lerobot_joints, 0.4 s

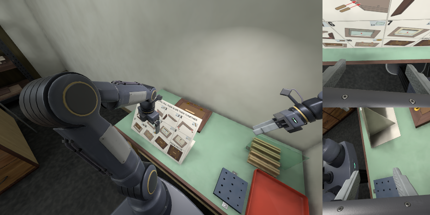R joints -7 47 17 50 9 103 -55, 505 -30 1172, -43 51 -75, 87 0 -50, 60. L joints 28 -7 -1 121 -21 58 -19, 277 382 1044, 0 0 -100, 0 -100 0, 110. Torso joints 558. Base. Head 44 44. Camera 32 53 1576, 51 50 -70, 70 -72 0
{"right_j1.pos": -7.1, "right_j2.pos": 47.4, "right_j3.pos": 17.0, "right_j4.pos": 50.0, "right_j5.pos": 8.7, "right_j6.pos": 103.4, "right_j7.pos": -55.3, "right_grip.pos": 54, "left_j1.pos": 28.2, "left_j2.pos": -6.8, "left_j3.pos": -0.6, "left_j4.pos": 120.6, "left_j5.pos": -20.8, "left_j6.pos": 58.1, "left_j7.pos": -19.0, "left_grip.pos": 100, "t1.pos": 558.5, "forward.pos": 0.0, "left.pos": 0.0, "turn_left.pos": 0.0, "pan.pos": 44.1, "tilt.pos": 44.3}

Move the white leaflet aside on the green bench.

{"right_j1.pos": -7.1, "right_j2.pos": 47.4, "right_j3.pos": 17.0, "right_j4.pos": 50.0, "right_j5.pos": 8.7, "right_j6.pos": 103.4, "right_j7.pos": -55.3, "right_grip.pos": 54, "left_j1.pos": 28.2, "left_j2.pos": -6.9, "left_j3.pos": -0.6, "left_j4.pos": 120.6, "left_j5.pos": -20.8, "left_j6.pos": 58.1, "left_j7.pos": -19.1, "left_grip.pos": 100, "t1.pos": 558.5, "forward.pos": -10.7, "left.pos": 85.2, "turn_left.pos": 1.6, "pan.pos": 44.1, "tilt.pos": 44.3}
